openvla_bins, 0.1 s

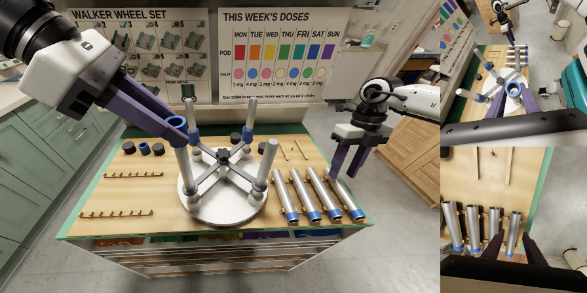R 398 88 507, 2 88 48, 100 -4 3, 50. L -75 -28 279, 60 46 65, 23 68 -70, 36. Base. Head -3 44. Camera 493, 0 -72 -69

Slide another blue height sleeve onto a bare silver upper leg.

128 128 128 128 128 128 100 128 129 129 128 128 128 53 128 128 128 128 128
